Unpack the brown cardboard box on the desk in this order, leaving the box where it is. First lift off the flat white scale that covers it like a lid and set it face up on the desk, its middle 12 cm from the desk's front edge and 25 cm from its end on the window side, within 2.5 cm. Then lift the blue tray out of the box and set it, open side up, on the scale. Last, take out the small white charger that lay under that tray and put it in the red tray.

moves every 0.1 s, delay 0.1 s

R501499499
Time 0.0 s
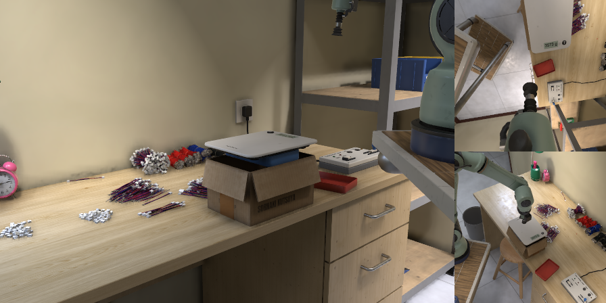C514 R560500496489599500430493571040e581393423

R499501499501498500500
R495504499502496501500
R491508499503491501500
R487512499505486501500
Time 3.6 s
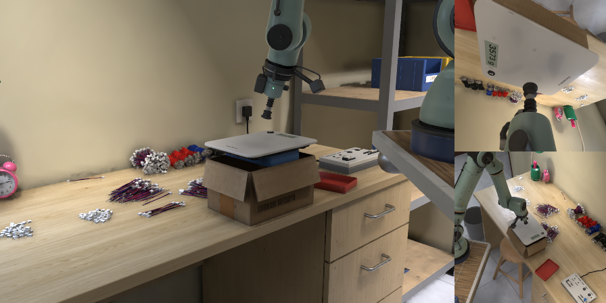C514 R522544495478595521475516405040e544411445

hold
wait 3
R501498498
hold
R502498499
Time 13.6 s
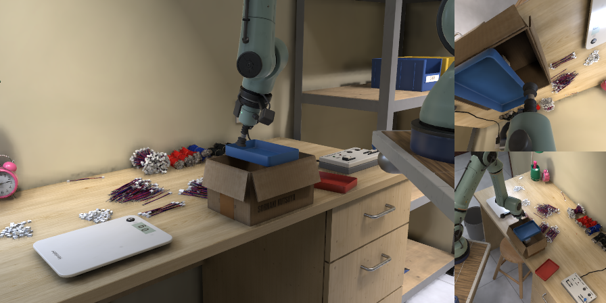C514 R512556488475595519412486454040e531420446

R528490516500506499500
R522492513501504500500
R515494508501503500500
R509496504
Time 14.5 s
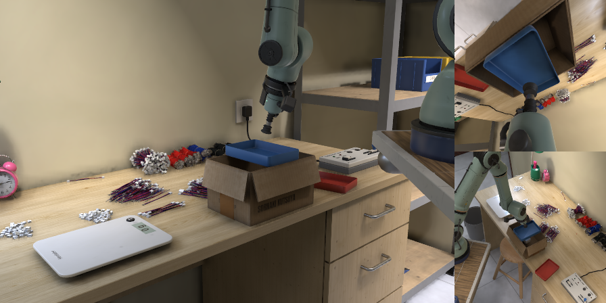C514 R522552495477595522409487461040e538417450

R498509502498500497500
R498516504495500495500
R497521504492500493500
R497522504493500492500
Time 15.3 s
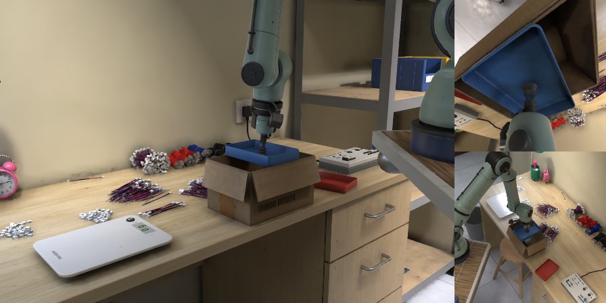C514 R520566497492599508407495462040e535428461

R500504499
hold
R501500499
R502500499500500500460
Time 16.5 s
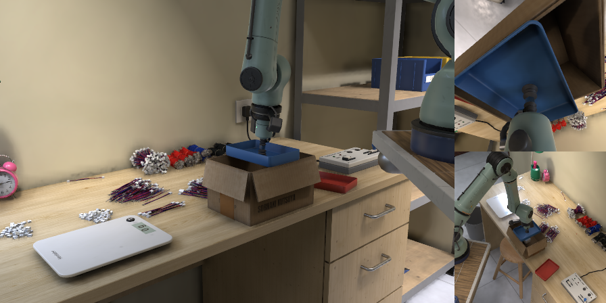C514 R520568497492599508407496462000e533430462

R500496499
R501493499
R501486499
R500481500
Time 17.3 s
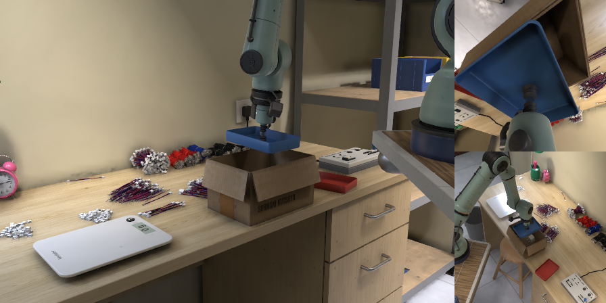C514 R520560497492599508407495462000e539424460

hold
hold
R501499499
R500498498
R497497497
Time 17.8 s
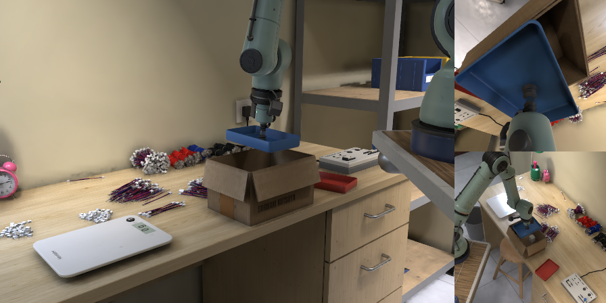C514 R520559497492599508407495462000e539423459

R491496493
R485495489
R478496484
R471498479
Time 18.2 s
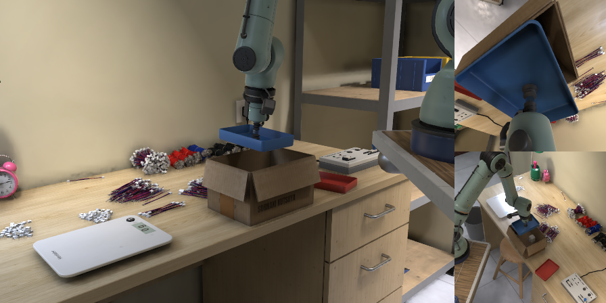C514 R515558494492599508407496462000e537422456

R465502475
R461505472
R459508471
R459509470500500501500
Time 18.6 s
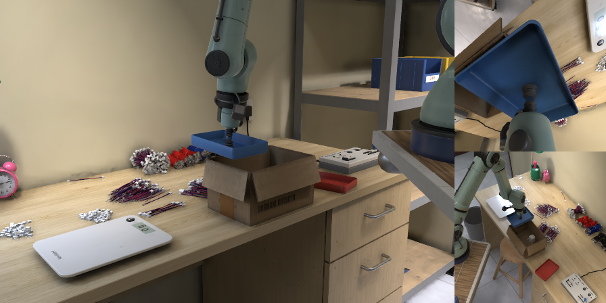C514 R496560481492599508407496463000e524426444

R459511471
R459512471e476515478
R459513471e477517479
R460513471e477518478
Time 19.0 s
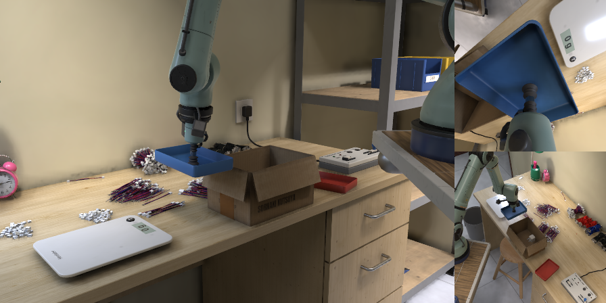C514 R480565469492599508407495463000e515431436

R460514471e478520478
R460514472
R460515472
R462517473
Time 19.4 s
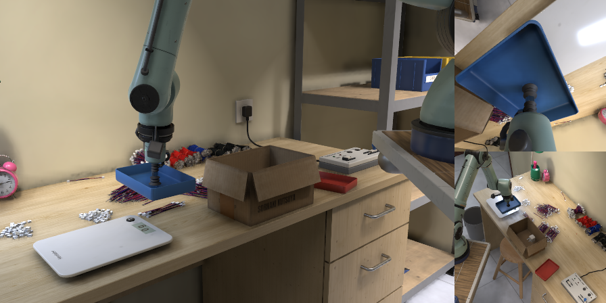C514 R459573455492599508407495463000e503442425

R464517474
R467517477
R472517480
R476517482
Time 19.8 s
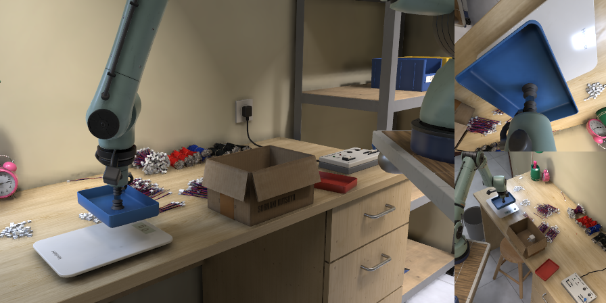C514 R446580446492599508407495463000e497451419

R482518487
R488519491
R493517495
R497514497
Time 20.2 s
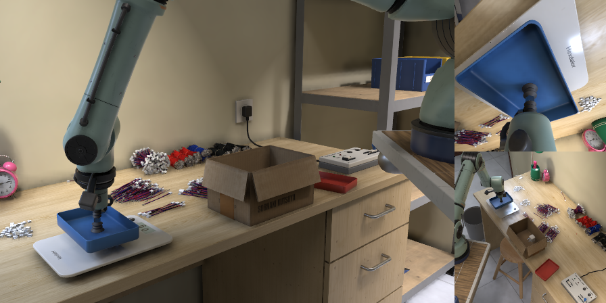C514 R438590441492599508407495463000e492463415

R500511499
R500506500
R501503500
R501501500
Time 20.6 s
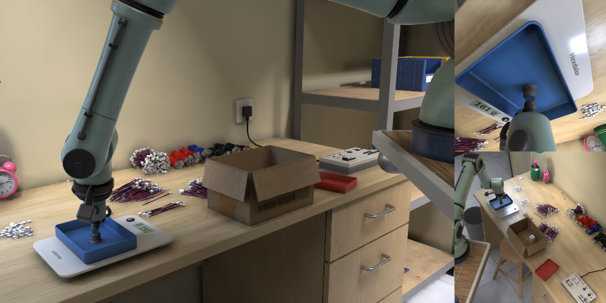C514 R438593440492599508407495463000e491466415

hold
hold
R501500500501500501530
hold
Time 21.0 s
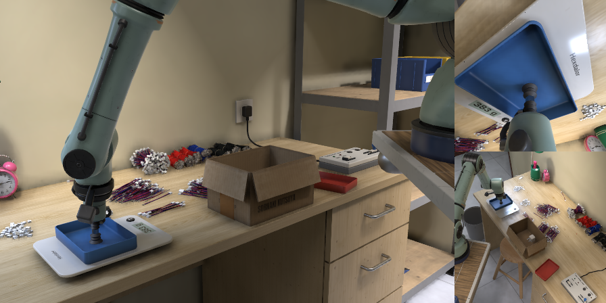C514 R438593440492599508407495463000e491466415

hold
hold
R501500500500500500500
hold
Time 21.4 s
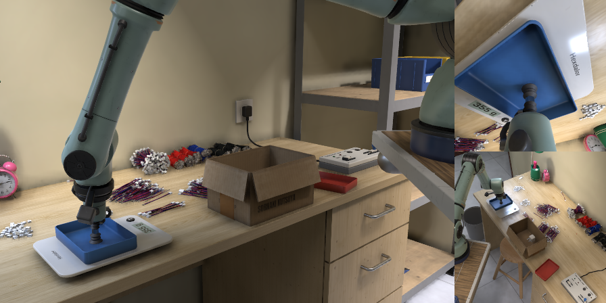C514 R438593440491599509407495463040e491466414

R501498500
R502494499
R502488500500501501500
R503480501500502503500
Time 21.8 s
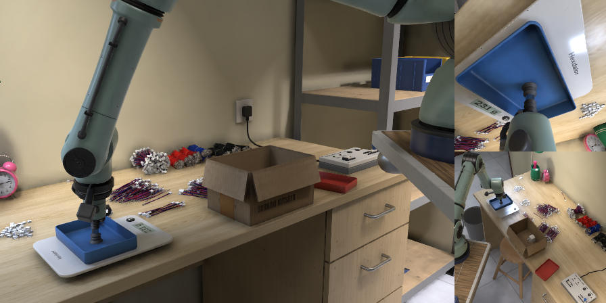C514 R438592440491599508407495463040e491466414

R508473504499503506500
R515469509498506510500
R522469515498508513500
R528472518497509514500
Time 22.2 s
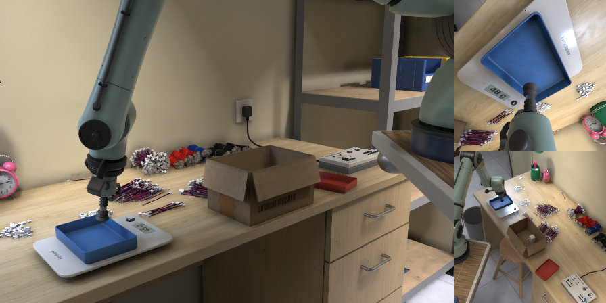C514 R442580443480598508406484470040e495454415

R534475521497511512500
R537478524497513508500
R539479525497514504500
R541481526496515501500
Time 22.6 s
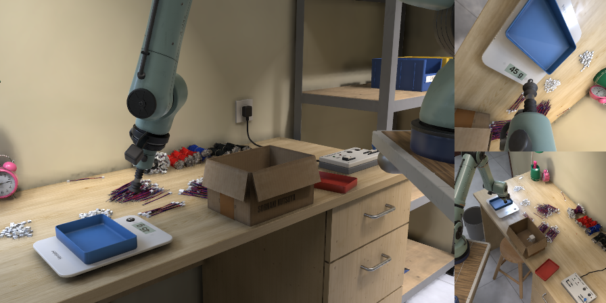C514 R457570453467594508406468488040e504440422

R542483526496516500500
R543485527497517500500
R543487527497516499500
R544489527497516499500
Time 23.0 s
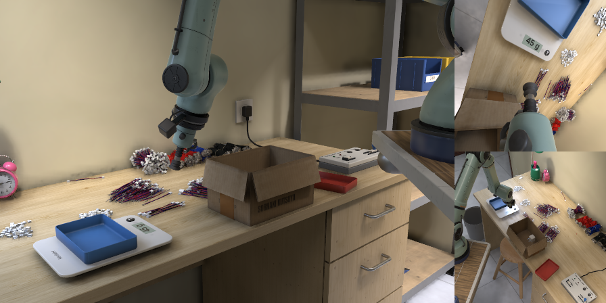C514 R478562467469594512407468516040e516428435

R544492528498517500500
R544494528498516500500
R544497528497515498500
R544502527496514495500
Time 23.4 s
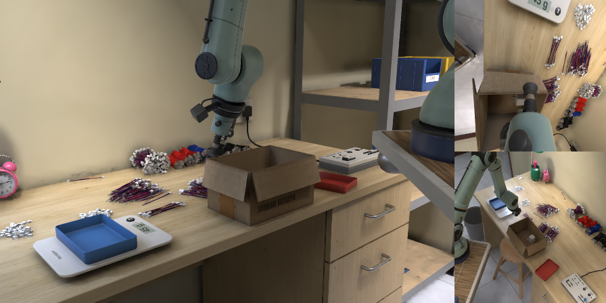C514 R497560480474595515413470539040e526424445

R542506526495512494500
R537510524495510494500
R531512519496508494500
R524512514497506495500
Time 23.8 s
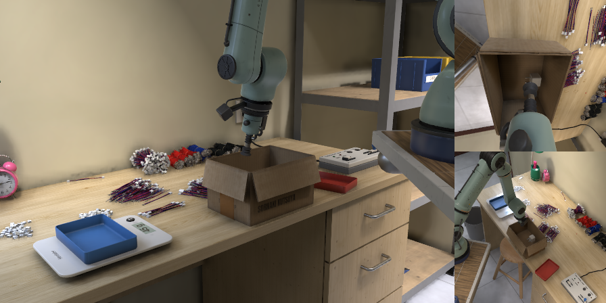C514 R512564489483598512418480554040e530426454

R517510510499504497500
R510507505500502498500
R506503502500501499500
hold
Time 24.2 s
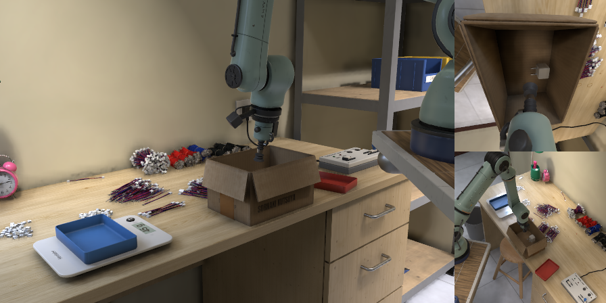C514 R519568493488599511420484558040e530430460

hold
hold
R499499503500501500500
R497499508499502499500
R494500516496505497500e502505508
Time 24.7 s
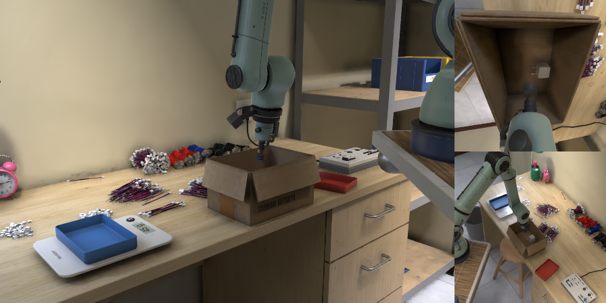C514 R518569494489599511421485559040e530431460

R492502522495508496500
R492509522494509495500
R493518517494509494500
R497523510496507496500
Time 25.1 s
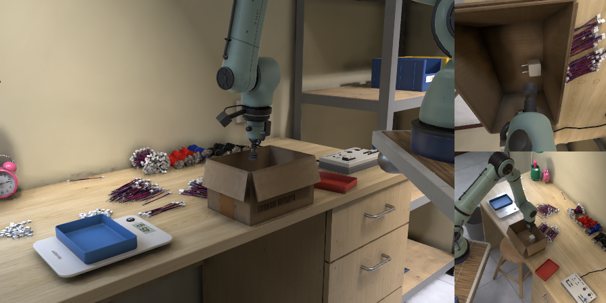C514 R515571502496600504427494568040e530435465

R499524503498503498500
R500521500
R500518499
R501514499
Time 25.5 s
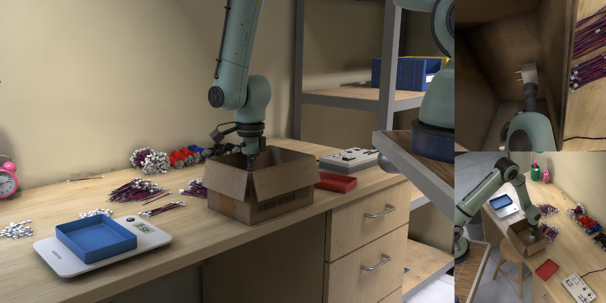C514 R514583505500600500431500572040e525448470

R502511499
R501506499
R501503499
R500501499
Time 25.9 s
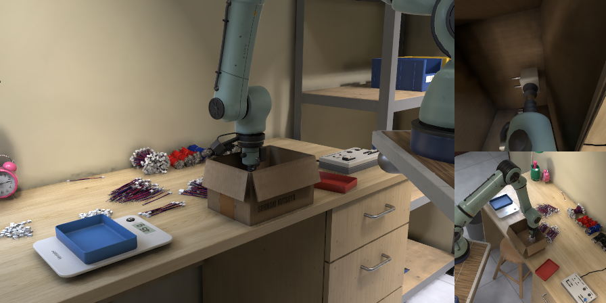C514 R514587505500600500431500572040e524450471

hold
hold
R501499499500501500460
hold
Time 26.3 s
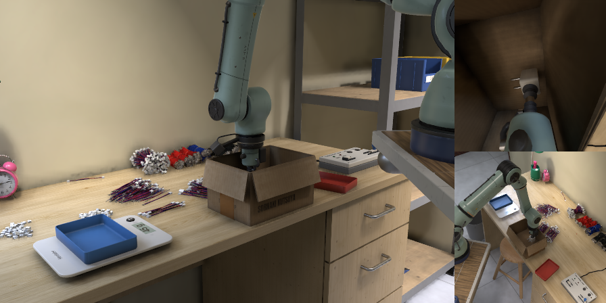C514 R514587505500600500431500572040e523451471

hold
hold
hold
hold
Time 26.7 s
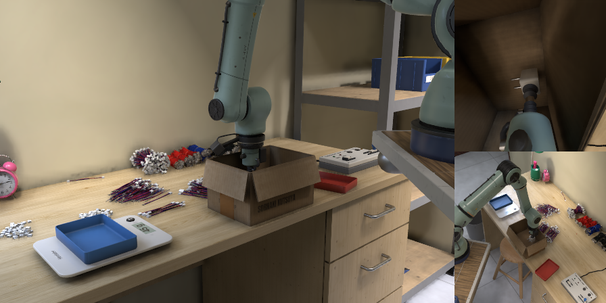C514 R514587505500600500431500573000e523451471

hold
hold
hold
R501497499
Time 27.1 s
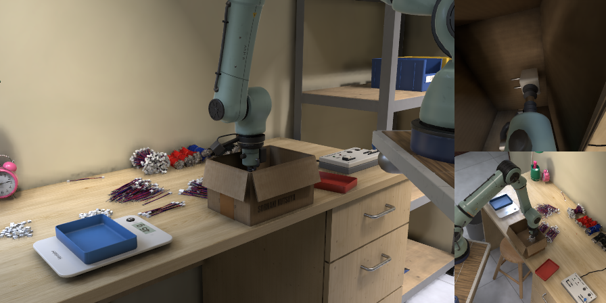C514 R514587505500600500431500573000e523451471

R501494499
R501488499
R502482498
R503475497
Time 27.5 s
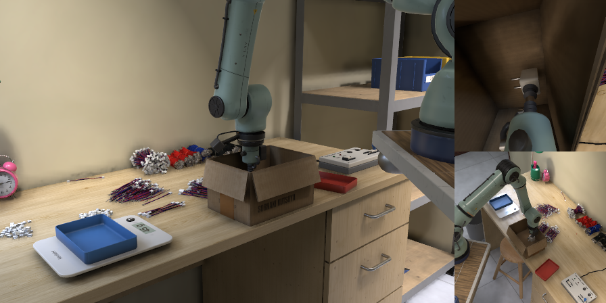C514 R514585505500600500431500573000e524449470

R503470496
R503464496
R503461496
R502463497
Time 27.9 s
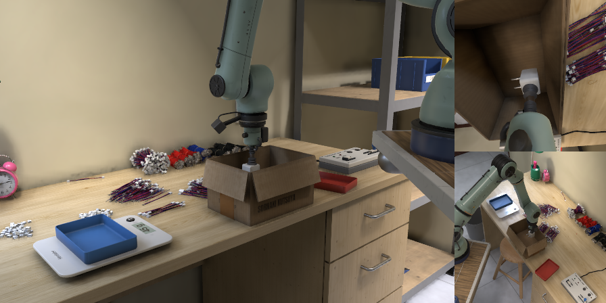C514 R515572504500600500431500573000e528438465

R502469497
R502478498e511484493
R501486499
R501493500
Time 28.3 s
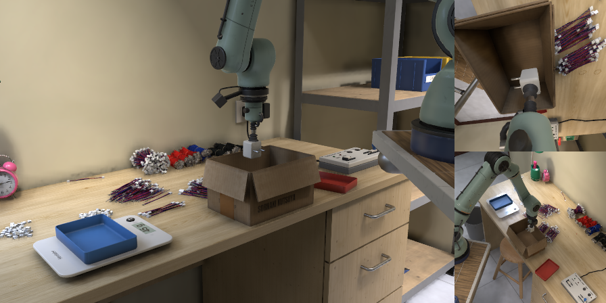C514 R516558503500600500431500573000e534427459

hold
hold
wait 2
R503497501
R506494503
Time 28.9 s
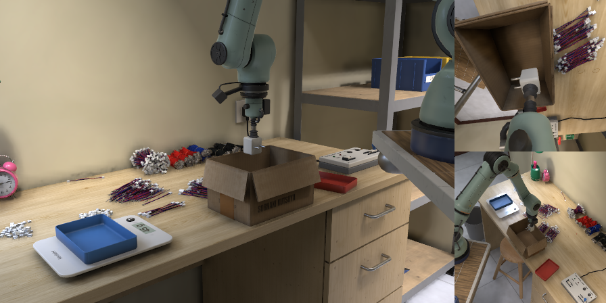C514 R516557503500600500431500573000e534427459

R512490506
R518488510
R526488515
R534489519
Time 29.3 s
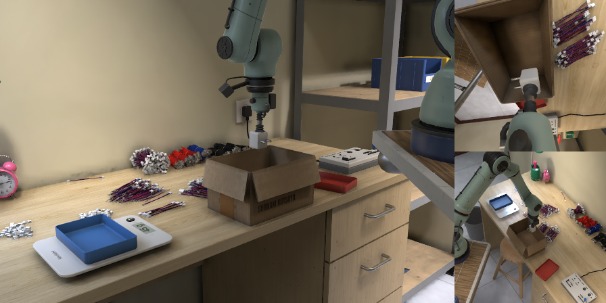C514 R521554506500600500431500573000e538424460

R540495522
R543502524
R544509525
R543515525
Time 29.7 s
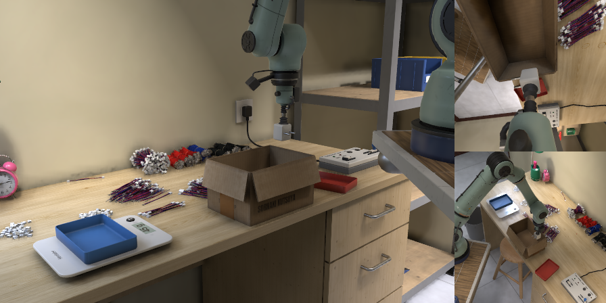C514 R540553517500600500431500573000e551424470

R540521524
R538524521e521520529
R533526518e519521526
R527526515e515522524
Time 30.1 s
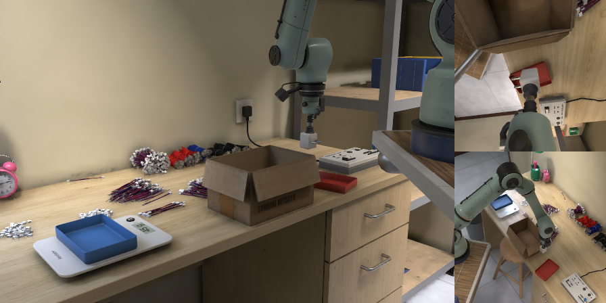C514 R555561526500600500431500573000e558430479

R522527512
R518526510
R513525507
R509523504
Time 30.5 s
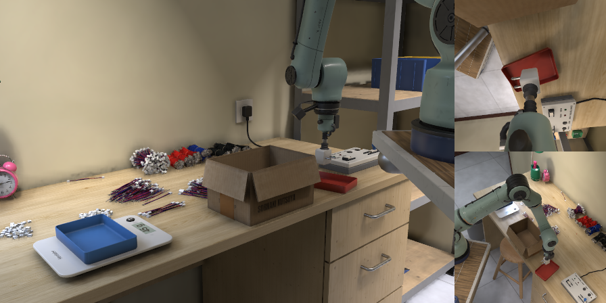C514 R565574532500600500431500573000e564440489

R506521502
R503518501
R502514500
R501511500
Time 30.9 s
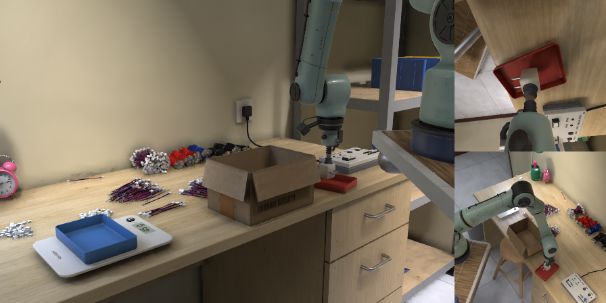C514 R568584534500600500431500573000e564449494

R501507499
R500503499
R500501499
hold
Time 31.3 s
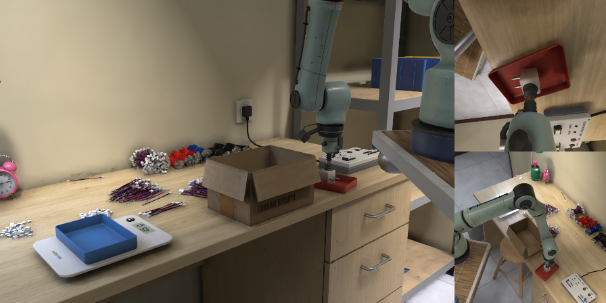C514 R568587534500600500431500573000e564452496

hold
R501499499500500500530
hold
hold
hold
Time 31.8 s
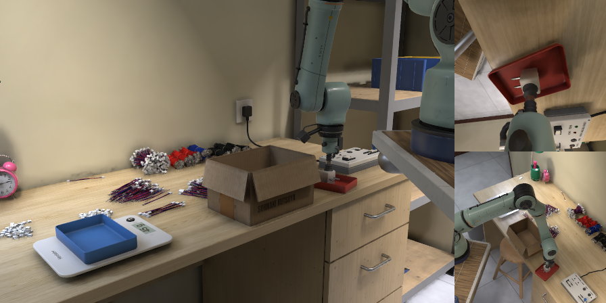C514 R568587534500600500431500573000e564452496

hold
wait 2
R500500499
R500498499
R500494499
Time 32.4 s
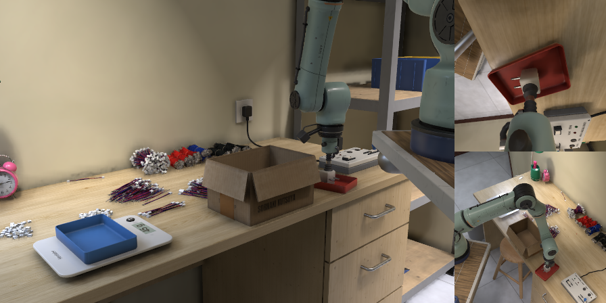C514 R568588534500600500431500573040e564452496

R501487499501500500500
R501480499503500501500
R501471499506500502500
R501464499510500503500
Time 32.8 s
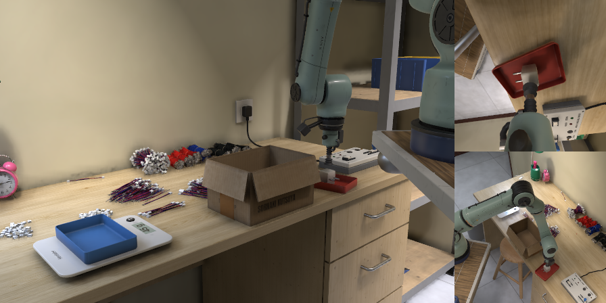C514 R568581534499600503431497573040e564448493

R500460499513500504500
R500459499515500505500
R501463500514500504500
R501469499510500503500
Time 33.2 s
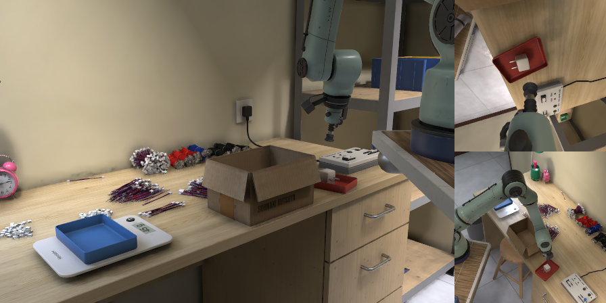C514 R568562534492596525432476570040e566429482

R501477499506500502500
R501485499504500501500
R501492499
R501496499
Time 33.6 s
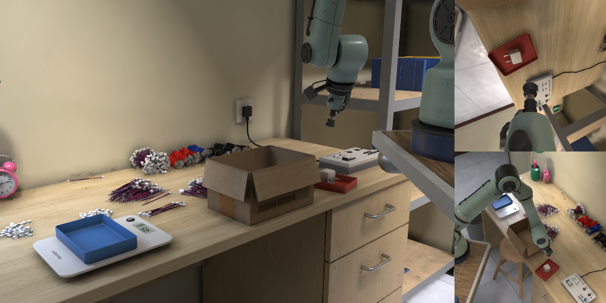C514 R568556534490594532433470568040e567424477

hold
hold
hold
hold
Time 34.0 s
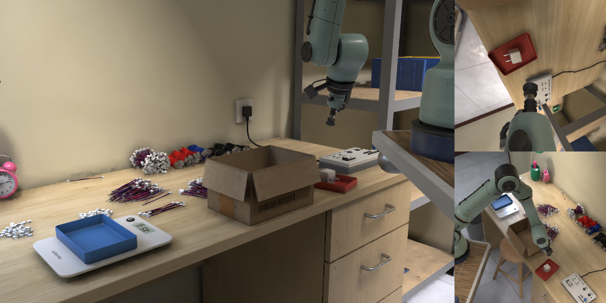C514 R568555534491594532433471568040e567424477

hold
hold
hold
hold
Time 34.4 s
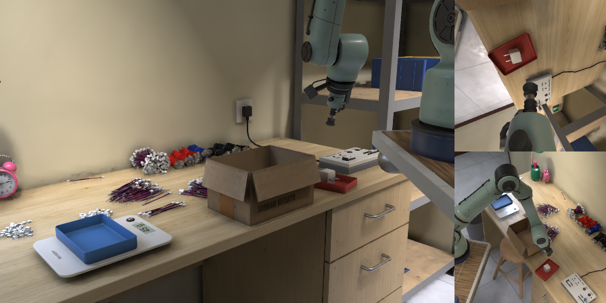C514 R568555534491594532433471568040e567424477

done
